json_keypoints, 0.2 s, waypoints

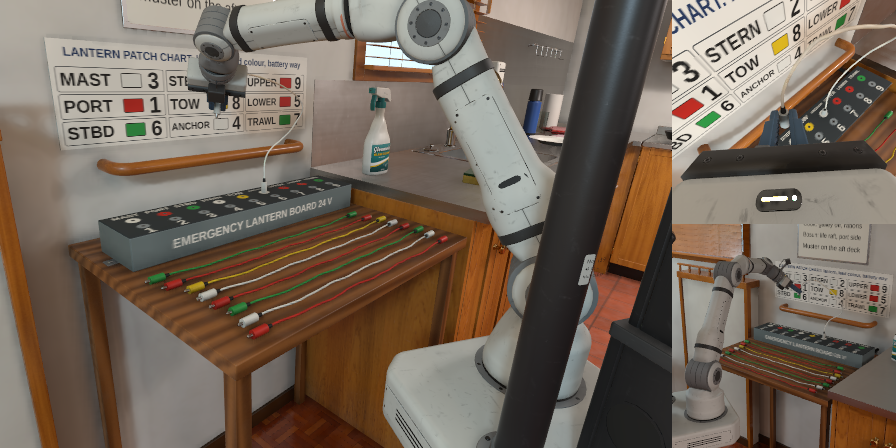R 648 405 299, 80 -7 -59, -15 -98 -9, 13. Base. Camera -376 521 392, 87 -35 -33, -35 -93 6
{"arm": {"points": [552.0, 413.4, 370.1, 650.9, 421.4, 300.6, 645.8, 388.5, 297.6]}, "base": [0.0, 0.0, 0.000]}

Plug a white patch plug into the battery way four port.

{"arm": {"points": [542.8, 410.9, 315.8, 649.5, 418.2, 259.7, 647.3, 391.8, 258.4]}, "base": [0.2, 0.0, 0.000]}
